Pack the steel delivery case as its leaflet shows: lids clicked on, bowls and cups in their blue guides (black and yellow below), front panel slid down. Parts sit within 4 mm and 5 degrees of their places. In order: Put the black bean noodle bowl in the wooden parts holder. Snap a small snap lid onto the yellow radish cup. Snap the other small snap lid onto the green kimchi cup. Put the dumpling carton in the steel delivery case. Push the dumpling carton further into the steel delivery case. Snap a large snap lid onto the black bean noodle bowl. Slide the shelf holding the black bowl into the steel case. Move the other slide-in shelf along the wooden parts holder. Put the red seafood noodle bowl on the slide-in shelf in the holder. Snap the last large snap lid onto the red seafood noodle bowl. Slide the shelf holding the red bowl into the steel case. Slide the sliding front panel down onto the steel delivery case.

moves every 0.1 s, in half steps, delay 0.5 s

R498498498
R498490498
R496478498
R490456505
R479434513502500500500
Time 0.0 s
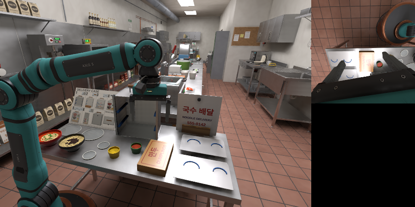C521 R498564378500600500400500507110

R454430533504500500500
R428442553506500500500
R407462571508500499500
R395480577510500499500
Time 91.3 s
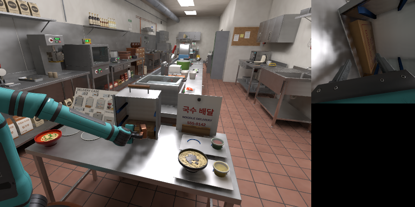C521 R469637479517544588508410543072

R428478484471494501500
R394482477462492501500
R375488476458490501500
R362494480456488501500
R359498484454488502500
R360502491452488503500
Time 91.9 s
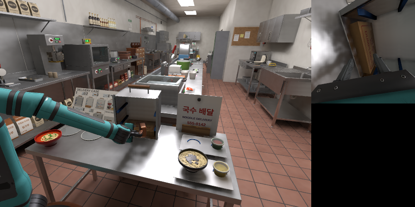C521 R467636478516547587508412547050

R364506500452490503500
R370510512452488502500
R378510525452488502500
R385514538450488503500
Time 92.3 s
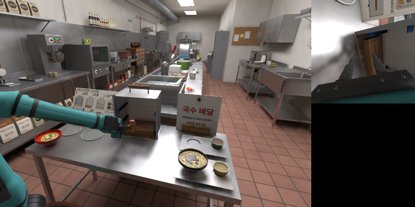C521 R444634475510569572505427568050

R390516551450488502500
R397518566452488504500
R402522577452488504500
R415526581456488505500
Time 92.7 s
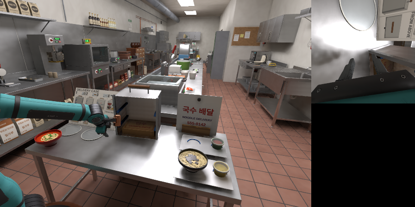C521 R423635475506584554502446584050

R426532575460490503500
R449532554470492504500
R469530529480496502500
R487520511
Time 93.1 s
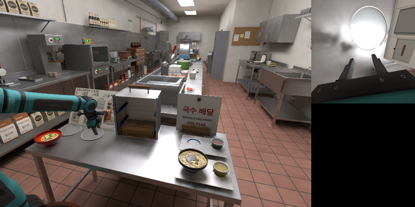C521 R403638484503597525495476597050

hold
R498502500
hold
hold
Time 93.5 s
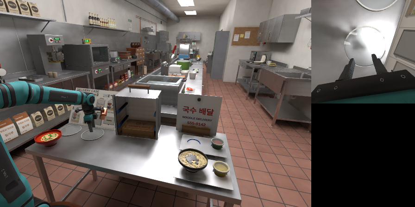C521 R392643495502600504490496599050

hold
hold
R500498500
hold
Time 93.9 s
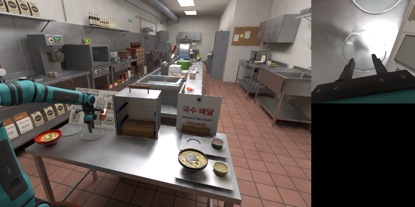C521 R391645497501600500490500599050

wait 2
R498506500
R496516502
R496530504500500502500
R496536504
R498534500
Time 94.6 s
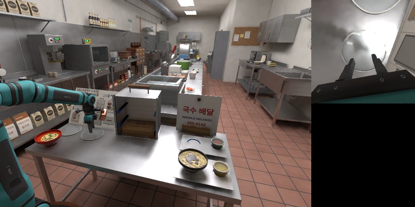C521 R391646497501600500490500599050

R498524498
R500512498
hold
hold
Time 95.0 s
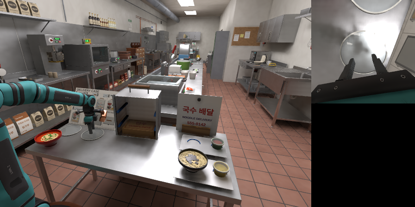C521 R390649498500600500490500599050

hold
R500504498
R505504490
R514504479
R530504457
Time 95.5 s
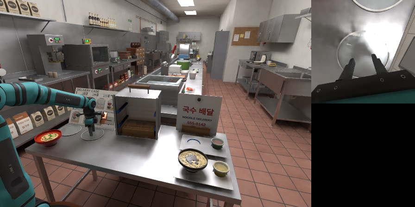C521 R390653498500600500490500599050

R544504436
R556504419
R565504412
R571504408
R577504411
R580504413
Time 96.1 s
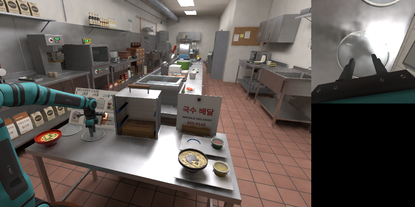C521 R394653493500600500490500599050

R584504415
R588504420
R589504424
R593504428
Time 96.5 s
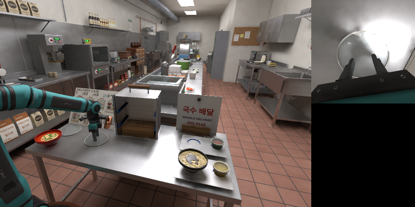C521 R404653480499600500490500599050

R597504431
R598504435500498498500
R600504437
R600504437
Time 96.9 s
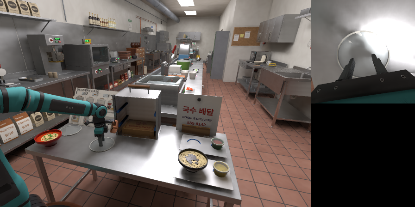C521 R418653467499600500490500599050

R601504438
R601504438
R601504438
R599504436
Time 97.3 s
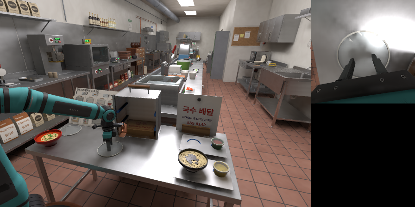C521 R434653456499600500489500599050

R597504433
R595504431
R594504429
R594504427
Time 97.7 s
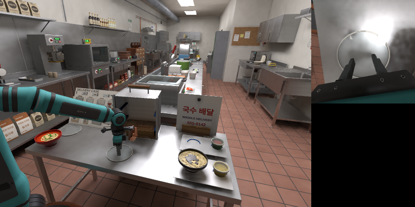C521 R451653446499600500489500599050

R592504427
R590504425
R588504424
R584504426
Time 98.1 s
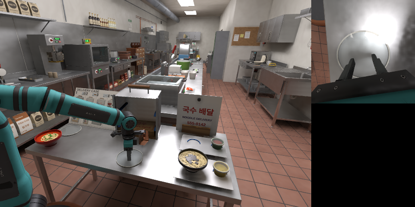C521 R468653435499600500489500599050

R577504433
R558504448
R540504462
R520504478
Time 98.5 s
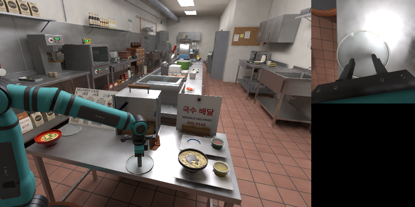C521 R484653423500600500489500599050

hold
hold
hold
R500492498
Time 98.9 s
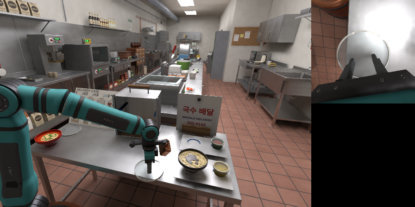C521 R496653413500600500489500599050

R500480496502502500500
R499464494510502499500
R493454487518504498500
R490456479528506497500
R487464469537508495486
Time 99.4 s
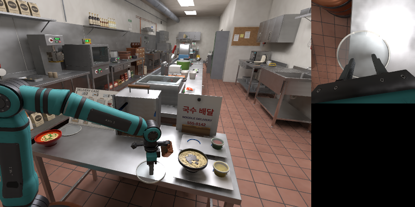C521 R498653411500600500489500599050

R485472461543510496500
R484476456547510496500
R485482457546510496500
R485486457546510495500
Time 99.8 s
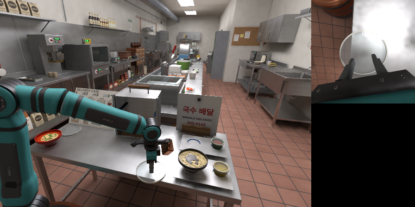C521 R497647410500600507491494599050

R485488459546510495500
R487492459546510495500
R488496463546510495500
R490500467548510495500
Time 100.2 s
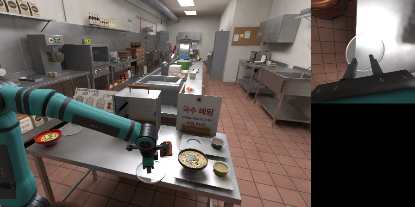C521 R495643403503595531496469595036

R490502473548510495500
R492504475546510496500
R494504479547510496500
R494506483547510495500
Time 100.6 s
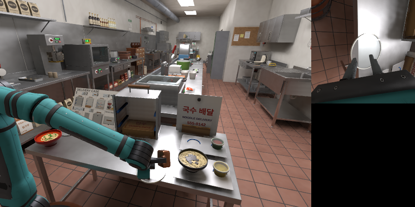C521 R493641397508583555500445583036

R496504485547510495500
R495504486546510497500
R497504488548510496500
R497504488546510496500
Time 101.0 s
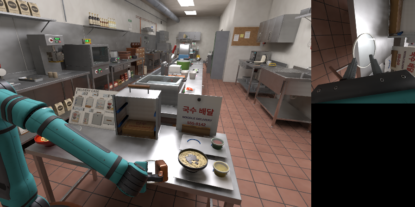C521 R492642392514564575502424565036

R497504488545510496500
R499500489539508496500
R497500493532506498500
R498498494520504497500
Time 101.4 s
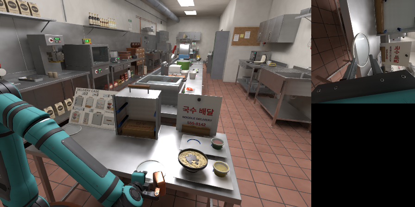C521 R491643390520541589504409541036

hold
hold
R498498499502500499500
hold
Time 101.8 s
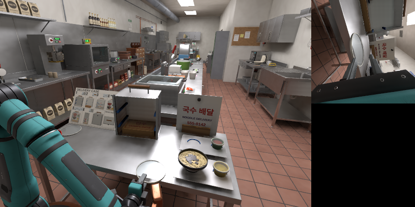C521 R491644388527515595503401515036

hold
hold
hold
hold
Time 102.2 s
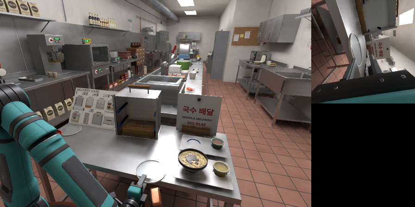C521 R491644387528511595503401510036

R498498501
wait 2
R499504502502500499500
R499514502506500498500
R500530506510500497500
R500544508513500496500
R503544516514500498500
R504536522512500499500
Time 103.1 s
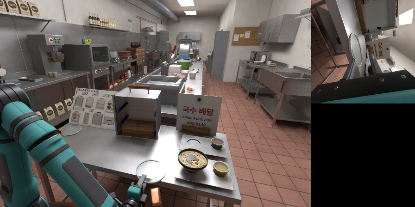C521 R491644388528510596502401510036

R506520529
R507508533
R507502531
R505500526
